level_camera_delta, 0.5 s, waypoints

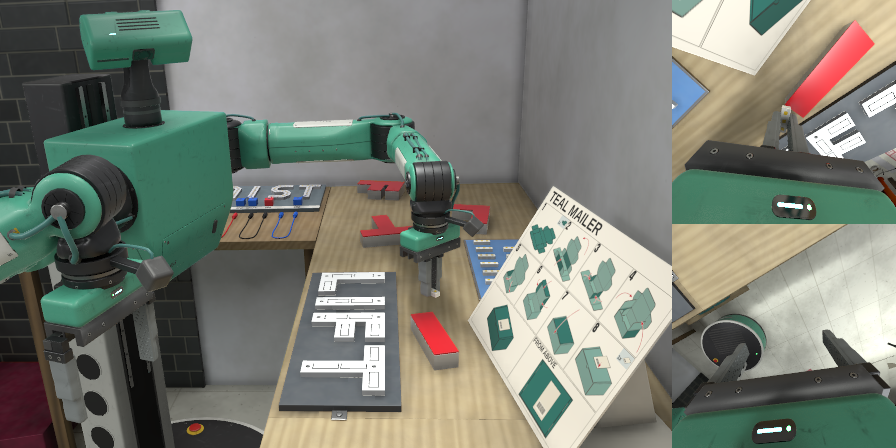R -260 384 603, 0 100 0, -35 0 -93, 110. L 155 526 1093, 0 100 1, -80 1 -59, 11. Base. Camera 606, -1 34 94, 100 4 0

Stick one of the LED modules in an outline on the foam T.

R500500500500500500500 L413503408499569500496 B500500500
